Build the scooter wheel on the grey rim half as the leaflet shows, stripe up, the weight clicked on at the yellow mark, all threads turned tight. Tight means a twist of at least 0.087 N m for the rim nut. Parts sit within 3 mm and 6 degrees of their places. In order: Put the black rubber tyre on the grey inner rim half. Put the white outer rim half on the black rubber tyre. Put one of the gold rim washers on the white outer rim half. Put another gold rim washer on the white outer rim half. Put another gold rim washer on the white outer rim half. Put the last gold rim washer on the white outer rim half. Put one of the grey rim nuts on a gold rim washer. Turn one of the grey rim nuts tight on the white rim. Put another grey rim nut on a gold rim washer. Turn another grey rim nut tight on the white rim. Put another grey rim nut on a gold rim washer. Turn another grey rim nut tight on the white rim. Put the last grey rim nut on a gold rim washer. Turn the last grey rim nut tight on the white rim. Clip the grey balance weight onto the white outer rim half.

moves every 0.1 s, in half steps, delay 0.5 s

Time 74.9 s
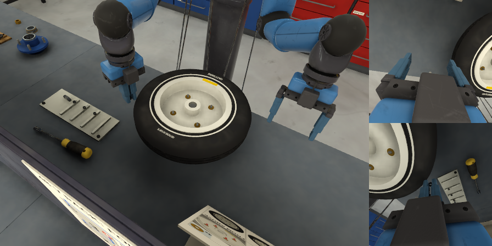C551 R469626370500600501436501423009e476583448 L570620341487597479415500553094e573597426

R566498481500406498500
R566498481500406498500
R566498483498408500500
R566500483498408500500
R564500481500408498500
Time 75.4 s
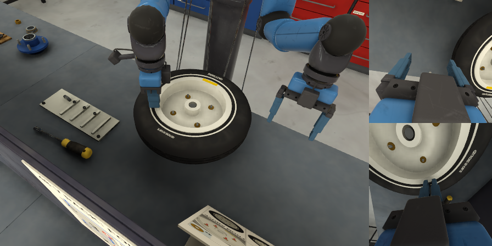C551 R485626366500600501510501400009e482581445 L570620341487597479415500553094e573597426

R560506483500416498500
R552514486498426498500
R538520492498446500500
R522522496500468500500
R510514498500486500500
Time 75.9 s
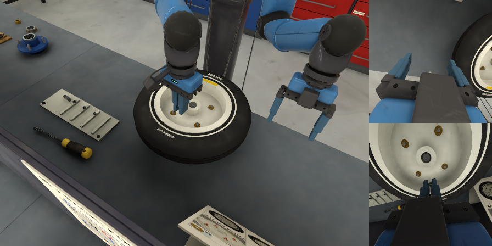C551 R503626360500600501583500445009e490576439 L570620341487597479415500553094e573597426

hold
hold
hold
hold
R500504502
